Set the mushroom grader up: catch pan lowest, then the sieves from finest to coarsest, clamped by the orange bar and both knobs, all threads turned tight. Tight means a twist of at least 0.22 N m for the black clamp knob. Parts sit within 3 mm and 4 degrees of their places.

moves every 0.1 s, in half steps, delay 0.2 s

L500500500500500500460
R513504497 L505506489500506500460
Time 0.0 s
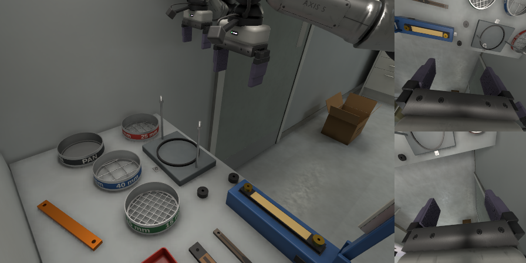C534 R504558472500600500434500575094e534539543 L528551380500600500434500575094e607518364

R533510490 L513518474500516500460
R558522481 L517526463500522500500
R579534474 L517526463500522500460
R585544474 L513518474500516500460
R585550474 L507508487500508500460
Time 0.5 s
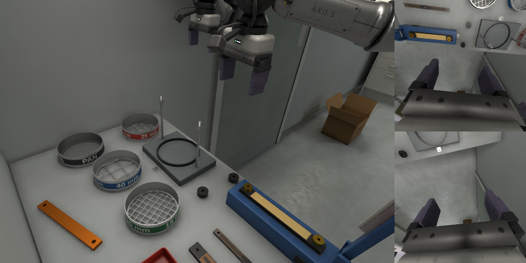C534 R515562469500600500434500575094e540540542 L530555374500600500444500583073e611516362

R569546480 L500500498500502500465
R551536484
R529520491
R511508497 L500500500
hold
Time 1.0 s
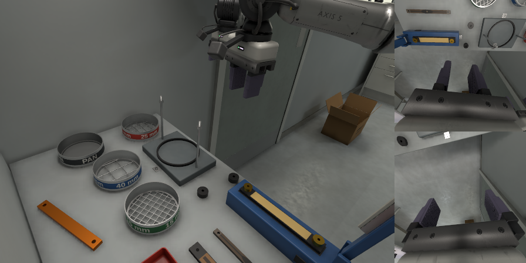C534 R531572464500600500434500575094e551541541 L531556372500600500447500585030e612516361

hold
hold
R500500500 B500500497
B501500491
B503500481
B504500471
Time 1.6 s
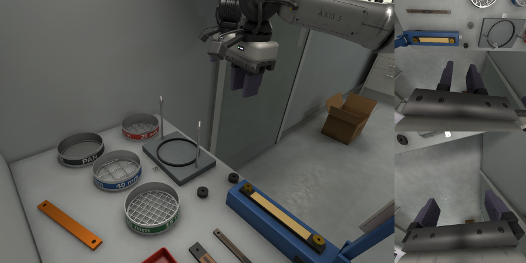C534 R531572464500600500434500575094e552541542 L531556372500600500447500585029e611516361

B506500462
B507500453
B508501445
B509501437
B510501431
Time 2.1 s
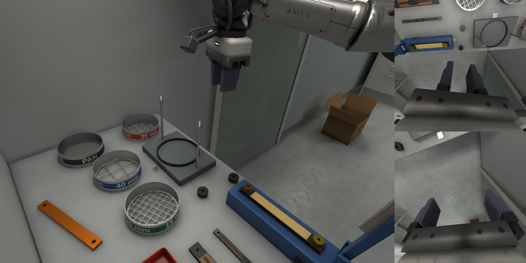C534 R527572471500600500444500583094e559541546 L516556380500600500459500591029e592516358

B511502425
B512504421
B512504418
B512504416
B512505415
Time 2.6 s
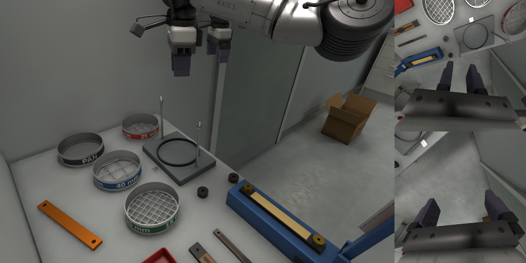C534 R525572486500600500468500595094e575541550 L490556400500600500484500599029e556516360

B512507415
B511507416
B511507419
B509507422
B508508427
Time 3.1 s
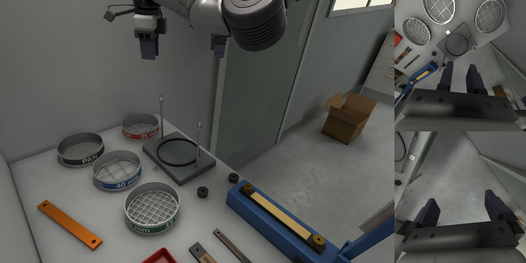C534 R527572501500600500498500600094e594541547 L468556430500600500514500599029e519516372

B507507433
B506507440
B505506447
B504505455
B503504464
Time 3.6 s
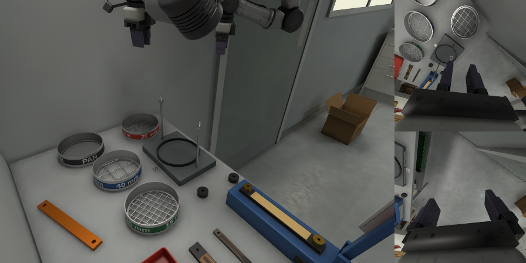C534 R533572511500600500522500597094e609541539 L458556457500600500538500593029e495516387

B502503474
B501502484
B500501493
hold
hold
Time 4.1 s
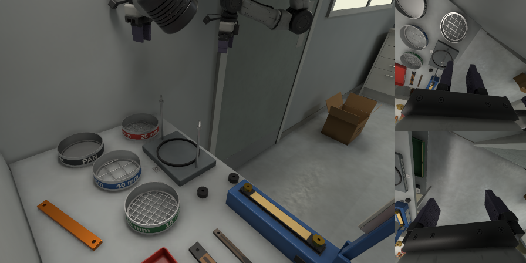C534 R536572515500600500532500595094e614541536 L457556469500600500547500588029e487516393

hold
hold
hold
R500506500e500506500 L500506500e500506500
R500518500e500518500 L500518500e500518500
R500534500e500534500 L500534500e500534500
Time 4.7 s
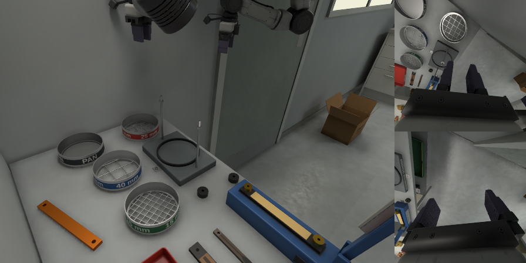C534 R536572515500600500532500595094e614542536 L457556469500600500547500588029e487516393

R500544500e500542500 L500546500e500544500
R500554500e502544500 L500554500e502548500
R500552500e502542500 L500552500e502546500
R502548500e502542500 L500546500e502544500
R500542500e500542500 L500542500e500542500
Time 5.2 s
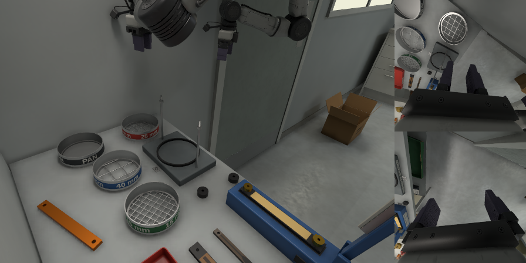C534 R536583515500600500532500595094e614552536 L457567469500600500547500588029e488527393

R500542500e500542500 L500542500e500542500
R500540500e500542500 L500540500e500542500
R500540500e500542500 L500540500e500542500
R500540500e500542500 L500540500e500542500
R500542500e500542500 L500544500e500542500
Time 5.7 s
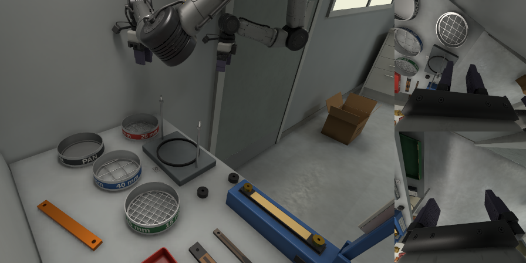C534 R537594515500600500532500595094e614563536 L457578469500600500547500588029e488538393

R500542500e500542500 L500542500e500542500
R500540500e500542500 L500540500e498542500
R500540500e500544500 L500540500e498542500
R500536500e498544500 L500538500e498542500
R500528500e496542499 L500528500e496536499
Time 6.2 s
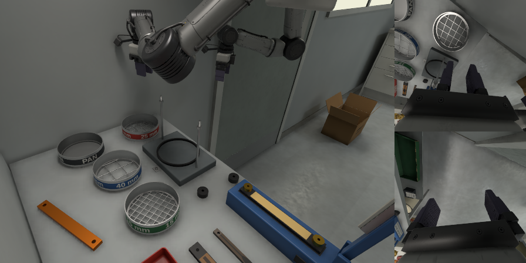C534 R537605515500600500532500595094e614574536 L457589469500600500547500588029e488548393

Le498520500
hold
hold
L502504500
hold
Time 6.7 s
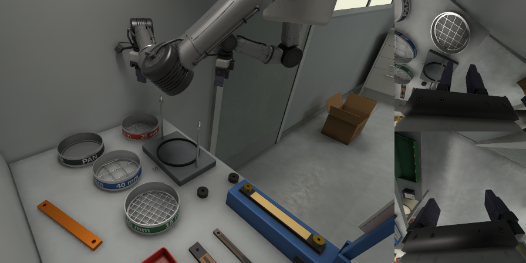C534 R536609515500600500532500595094e614579536 L457593469500600500547500588029e487553393

R500502500 L500502500
L489506487500510500500
L477514468500520500500
L461526443500536500500
L448538425500548500500
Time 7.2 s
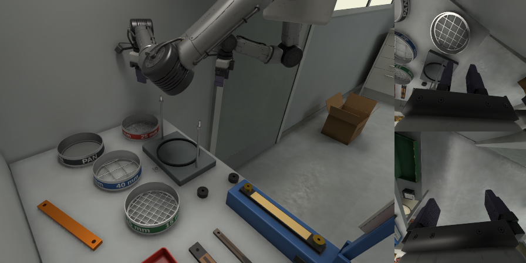C534 R537610515500600500532500595094e614579536 L456594467500600500551500586029e487552391

L441548415500556500500
L437554412500558500500
L437560412500560500500
L439564413500558500500
L443570416500556500500
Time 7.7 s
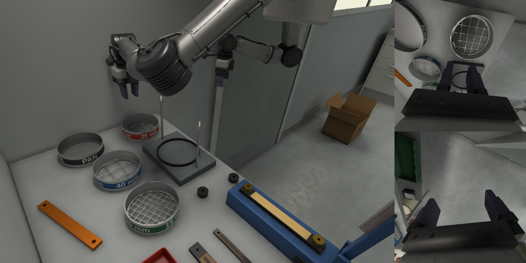C534 R537610515500600500532500595094e614579536 L442606447500600500584500555029e486547379

L444572420500554502500
L448572425500552502500
L453570433500548500500
L463556450500536500500
L473540467500526502500
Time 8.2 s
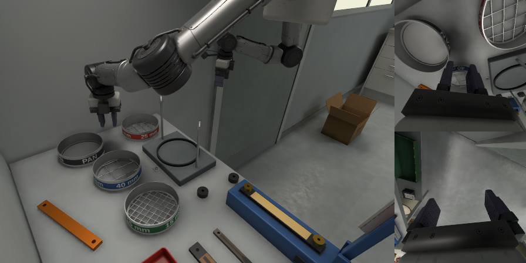C534 R536610515500600500532500595094e614579536 L428624426500600500600500510029e486546379

L486522482500514502500
hold
L500500500
hold
hold
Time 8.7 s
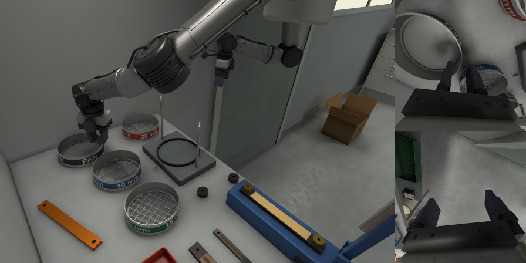C534 R537610515500600500532500595094e614579536 L423631419500600500600500494029e485547382

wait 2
L500518500
L500534500
L501546502
L501546502
L500538500
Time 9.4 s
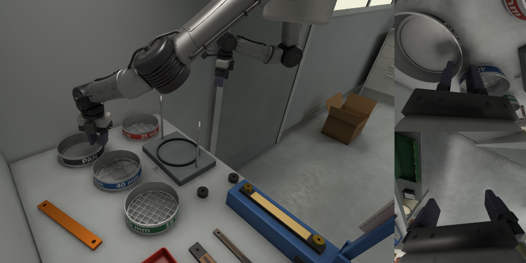C534 R536610515500600500532500595094e614579536 L423636419500600499600500494029e485549387

L500528500
L498514500
hold
hold
L500500498500500500470
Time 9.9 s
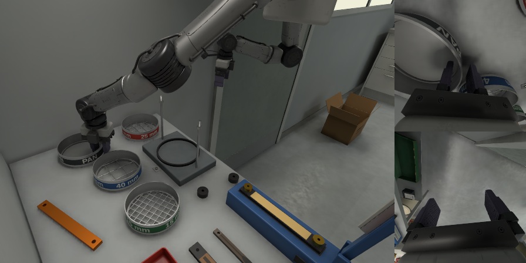C534 R537610515500600500532500595094e614579536 L423643419500600500600500494029e486551393

hold
hold
hold
hold
hold
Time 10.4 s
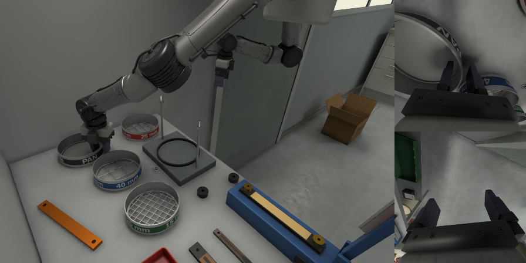C534 R536610515500600500532500595094e614579536 L423643419500600500600500494021e486551393

hold
hold
hold
hold
L500478500500502500500
L503454497500504500500
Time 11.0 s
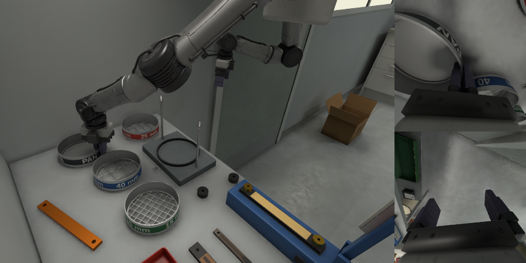C534 R536610515500600500532500595094e614579536 L423643419500600500600500494005e486551393

L513430483502510500500e502468410
L529420466502520500500
L552432441500534500500
L570454425500546500500
L583476413500556500500
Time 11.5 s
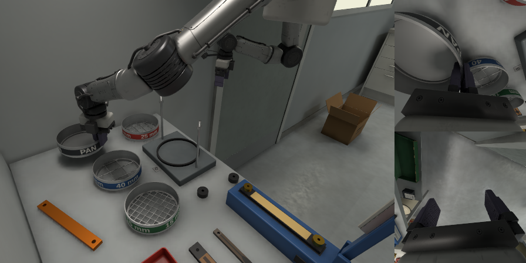C534 R536610515500600500532500595094e614579536 L429627413500600500598500480005e488544371

L586486412500562500500
L589490415500566500500
L591490424502570500500
L593490439502572500500
L593492457500572500500
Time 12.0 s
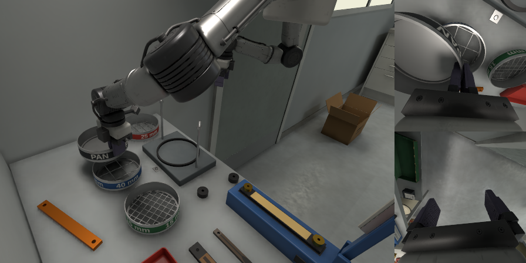C534 R537610515500600500532500595094e614579536 L452623392500600500572500431005e501531345

L595496484500572500500
L595500509500570498500
L598504539500570498500
L593508558502566500500
L579520565502552500500
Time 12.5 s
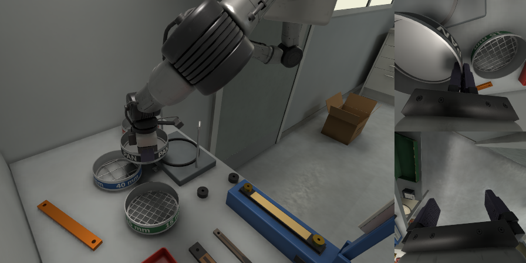C534 R537610515500600500532500595094e614579536 L476622390500600499516499401005e508524336

L558530556502538500500
L534534539502522499500
L516530518502510499500
L505518505
L500506500
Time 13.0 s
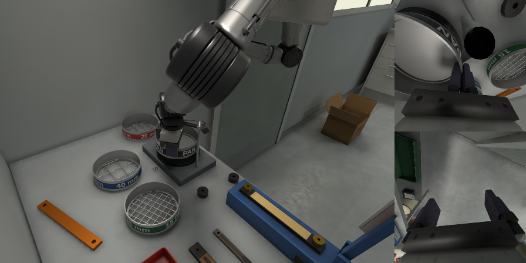C534 R537610515500600500532500595094e614579536 L490630402500600500485500401005e508533341

hold
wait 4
L500502500
L502504500
L502510500
L500514502
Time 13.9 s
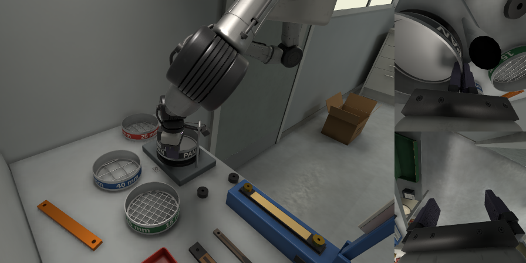C534 R537610515500600500532500595094e614579536 L490631402500600500485500401005e508534341

L500516500
L500514500
L500510500
L500506500
L500502500
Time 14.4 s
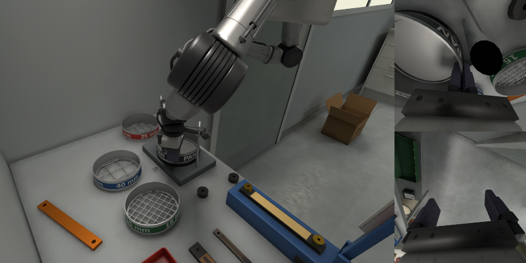C534 R537610515500600500532500595094e614579536 L490635402500600500485500401005e509536343

hold
hold
L500502500500500500521
hold
hold
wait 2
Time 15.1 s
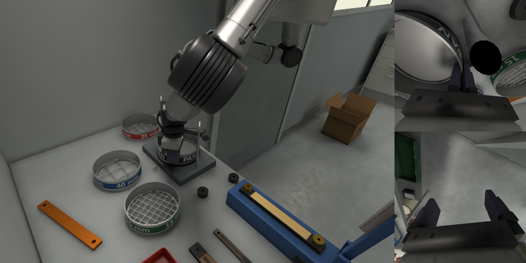C534 R536610515500600500532500595094e614579536 L490635402500600500485500401005e509536343

hold
hold
hold
L500496500
L500480500
L498460500500500500504
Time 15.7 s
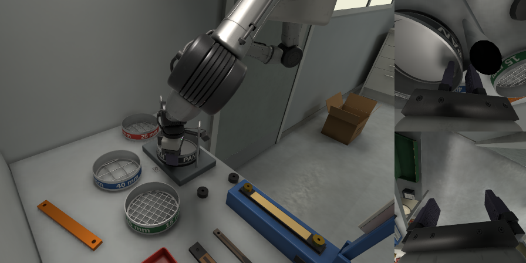C534 R536610515500600500532500595094e614579536 L490636402500600500485500401026e509536343

L495438495500498500500
L491430487500492500500
L478448472500480500500
L464476454500468500500
L448506434500454500500
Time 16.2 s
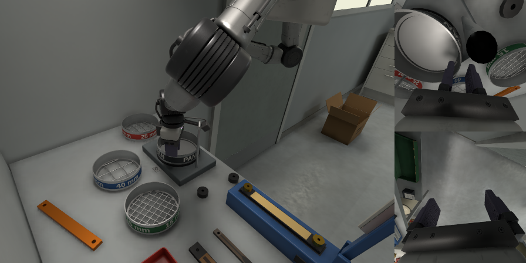C534 R536610515500600500532500595094e614579536 L489623401500600500489500401026e509527337

L439526421500446500500
L439538421500446500500
L445540431500452500500
L459534449500464500500
L473524467500476500500
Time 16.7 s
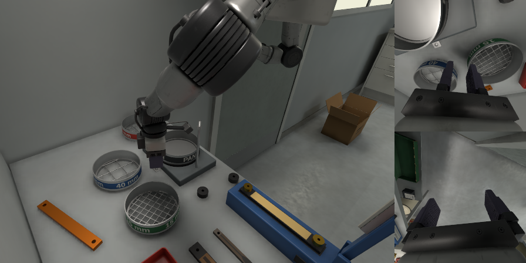C534 R536610515500600500532500595094e614579536 L475627383500600500531500405030e510524335

L488514483
hold
hold
hold
hold
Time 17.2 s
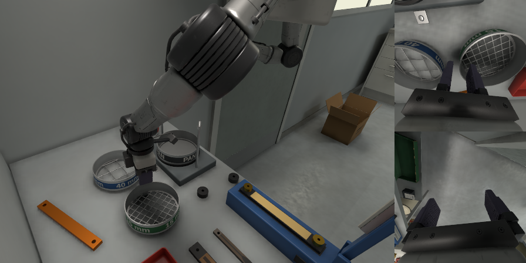C534 R536610515500600500532500595094e614579536 L470631376500600500544500410030e510526336

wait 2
L500516500
L500534500
L502546500
L502546500
L500538500
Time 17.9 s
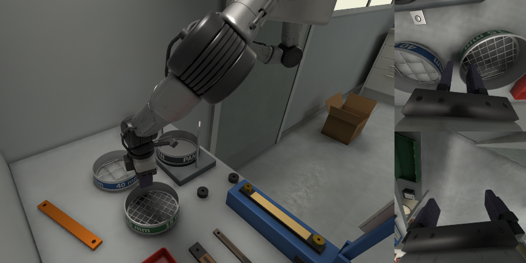C534 R537610515500600500532500595094e614579536 L470637376500600500544500410030e509530338

L500528500
L500514500
hold
hold
L500500500500500500470
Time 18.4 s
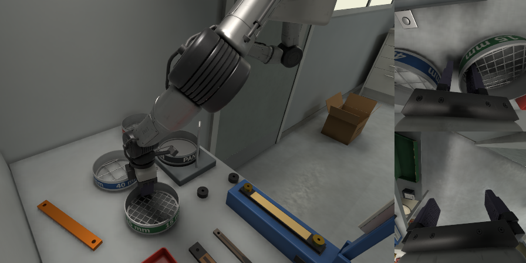C534 R536610515500600500532500595094e614579536 L471643377500600500544500410030e509534341

hold
hold
hold
hold
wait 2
L498500500
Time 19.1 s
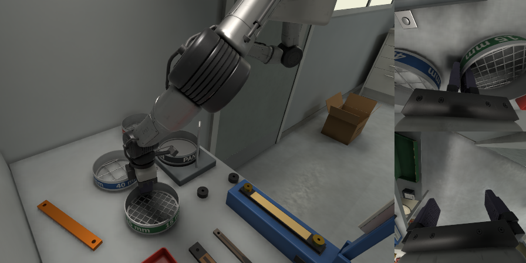C534 R537610515500600500532500595094e614579536 L471643377500600500544500410005e509534341

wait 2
L498478500500498502500
L495454503500496502500
L476430513498486500500e487460485
L455420530500472498500
L434424550500454500500
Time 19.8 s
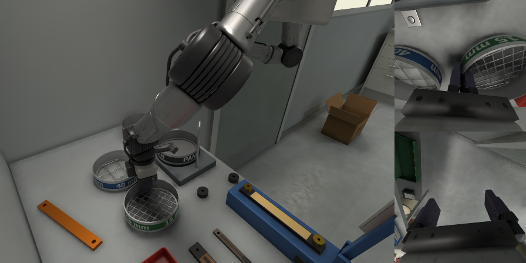C534 R537610515500600500532500595094e614579536 L470637377499600500546500411005e509529338

L429438563500440500500
L438450575500432500500
L459458581500430500500
L499466588498430500500
L535472593499432498500
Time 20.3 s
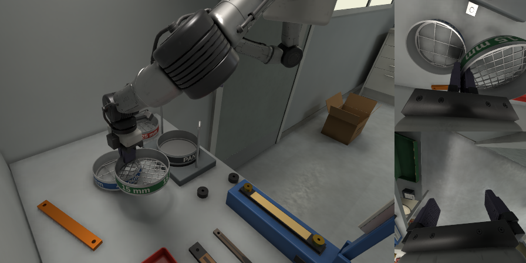C534 R536610515500600500532500595094e614579536 L454621392499600500582501443005e502530343

L566480591500440498500
L581486582500450500500
L581502565500464500500
L566516549500474498500
L542526529500486498500
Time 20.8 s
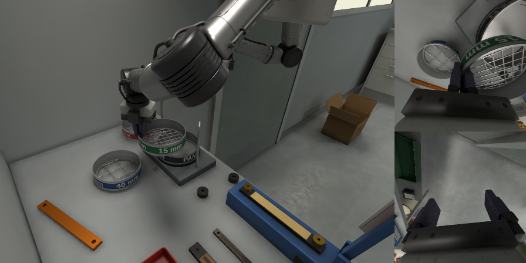C534 R537610515500600500532500595094e614579536 L467615414499600500600501493005e503538348

L519526513500494498500
L505518503500498498500
L500506500
L500500500
hold
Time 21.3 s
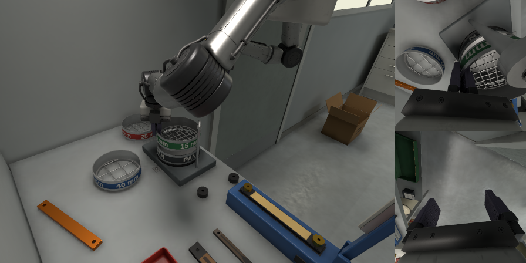C534 R537610515500600500532500595094e614579536 L474621420499600500600501502005e504543351

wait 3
L500502502
L500504502
L501510502
L502514500
L500516500
L500512500
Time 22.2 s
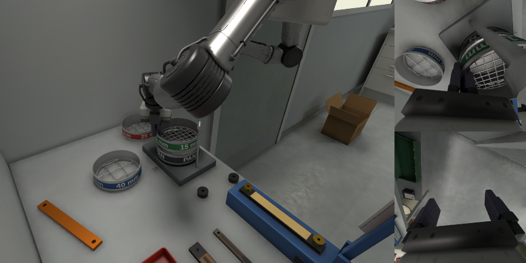C534 R536610515500600500532500595094e614579536 L474622420499600500600501502005e505544352

L500510500
L500506500
hold
L498500500
hold
